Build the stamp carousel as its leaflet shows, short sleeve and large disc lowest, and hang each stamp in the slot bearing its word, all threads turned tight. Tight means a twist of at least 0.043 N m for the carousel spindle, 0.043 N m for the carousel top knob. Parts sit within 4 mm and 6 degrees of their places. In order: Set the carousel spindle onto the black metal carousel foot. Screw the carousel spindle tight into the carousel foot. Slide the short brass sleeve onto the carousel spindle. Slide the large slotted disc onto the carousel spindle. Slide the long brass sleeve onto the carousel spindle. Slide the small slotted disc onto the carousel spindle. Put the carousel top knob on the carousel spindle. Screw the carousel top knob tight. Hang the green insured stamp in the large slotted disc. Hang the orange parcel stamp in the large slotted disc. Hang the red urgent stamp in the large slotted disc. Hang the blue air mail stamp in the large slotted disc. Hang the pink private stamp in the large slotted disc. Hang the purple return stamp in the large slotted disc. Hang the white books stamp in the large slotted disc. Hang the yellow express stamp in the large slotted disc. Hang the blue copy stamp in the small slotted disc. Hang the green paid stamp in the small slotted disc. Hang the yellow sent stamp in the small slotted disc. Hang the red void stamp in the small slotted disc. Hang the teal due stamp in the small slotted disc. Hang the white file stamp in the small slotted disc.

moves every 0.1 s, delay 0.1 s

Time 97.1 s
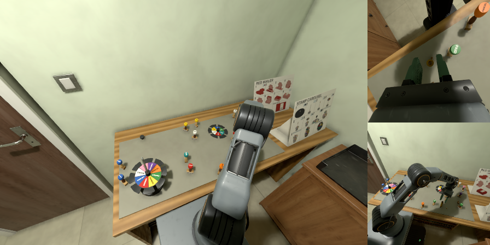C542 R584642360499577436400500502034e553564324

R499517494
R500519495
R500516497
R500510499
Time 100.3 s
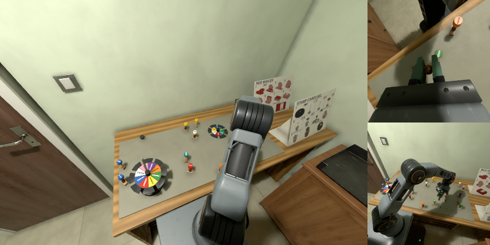C542 R572631360495577436400500508016e546557320

R450464504500507501500
R448468498500508501500
R446474489500508501500
R444479481500508501500
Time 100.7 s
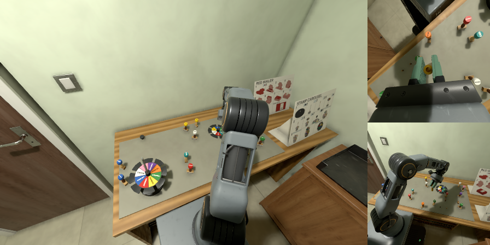C542 R550615361489577438402500518016e538551313

R443482477500509500500
R442484476500509500500
R442484476500508501500
R443484476500508501500
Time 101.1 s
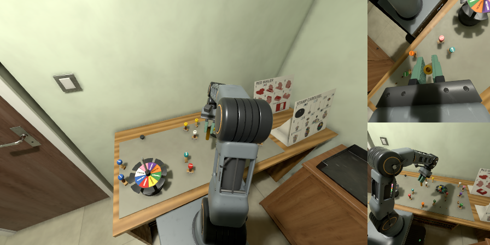C542 R525607352482578440405501530016e530544301

R443483475500509501500
R443483476500508501500
R443482478499507501500
R442482478499507501500
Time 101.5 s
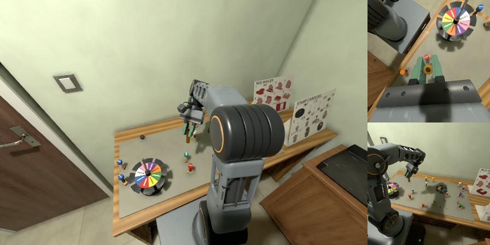C542 R500600341475578443409500541016e525540288

R443482478499506501500
R444481478499506501500
R450485480499505501500
R459490482499504501500
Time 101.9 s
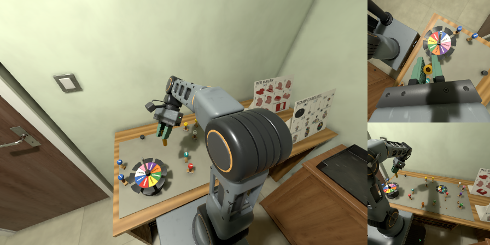C542 R475592331469577444413501549016e523539282

R473495487500503501500
R486499493
R495501497
hold
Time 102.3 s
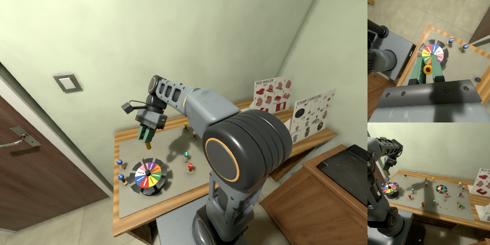C542 R463589325467577446415500552016e523539280

hold
hold
R497500495
R493501489
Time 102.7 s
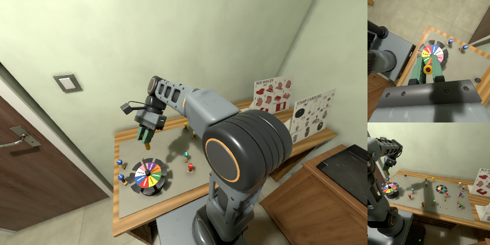C542 R462590325467577445415500552016e523539280

R490502483
R489503482499500500500
R492503487
R496503494
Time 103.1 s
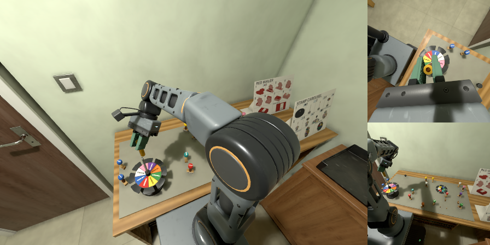C542 R458591318467577445415500552016e524538277

R499501498
R500500499
R500500500
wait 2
R500502500
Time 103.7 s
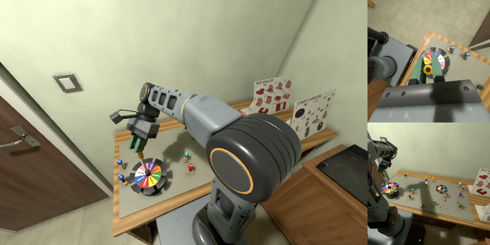C542 R457592316467576445415500552016e524538277

R500503500501500501500
R500504501
R501504500
R500505500
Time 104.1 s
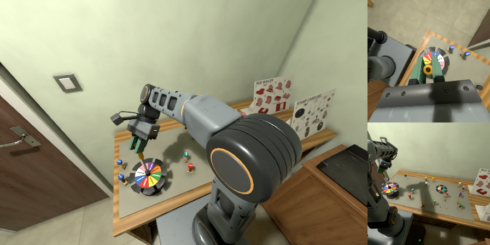C542 R457593317466577445415499552016e524538277

R500505500
R500505500
R500505500
R500504500
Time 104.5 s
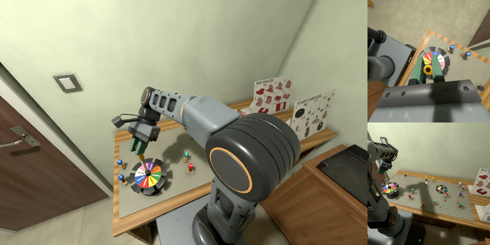C542 R457596316466577445415499552016e524538277

R500504500
hold
hold
hold
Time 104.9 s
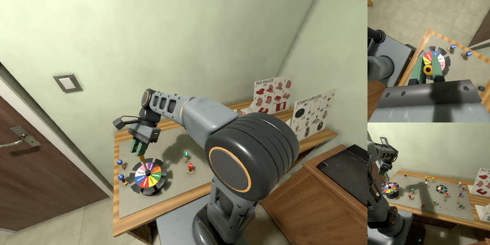C542 R457597316466577445415499552016e524538277

R500507501500500500507
R500515501
R500524500
R500531500
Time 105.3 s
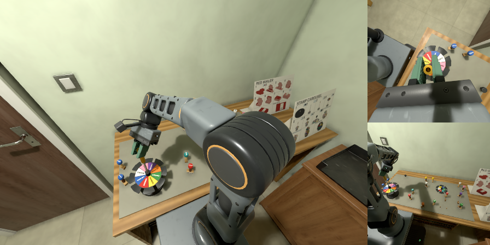C542 R457602317466577445415500552016e523539278

R500534500
R500533501
R500528501
R500521501
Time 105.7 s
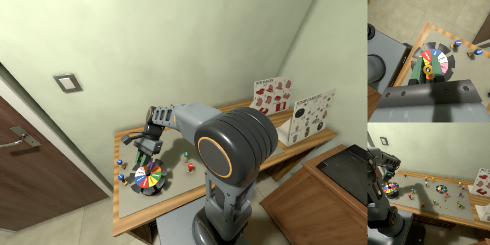C542 R457616317466577445415500552016e520539282

R500513500
R500508500500500500517
hold
hold
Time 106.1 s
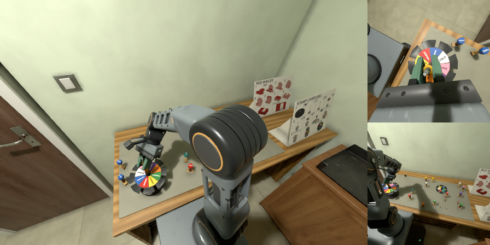C542 R457622316466576445415500552018e518540285

hold
R500500500
hold
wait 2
R502496502
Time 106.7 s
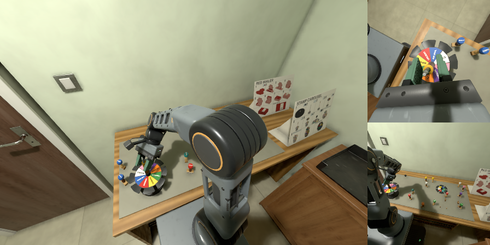C542 R457622317466576445415500552033e518540285

R504492506
R508489512500501500500
R513488517500503500506
R522493525500508500500
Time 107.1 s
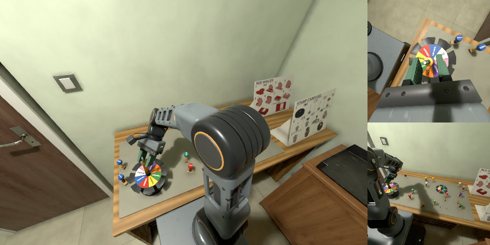C542 R460618320465576446415500553033e519540285

R530500533500512499500
R536506539500516499500
R540511542500518500500
R542513543500519500500
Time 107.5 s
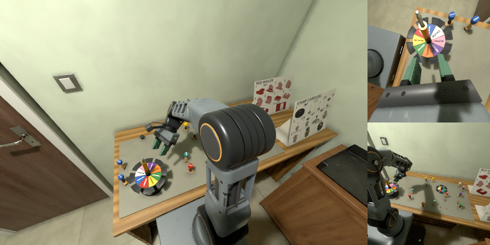C542 R474619336455577454428500569039e521540288

R542513544500519500500
R543513543501518499500
R544513541501517499500
R546513540500516500500
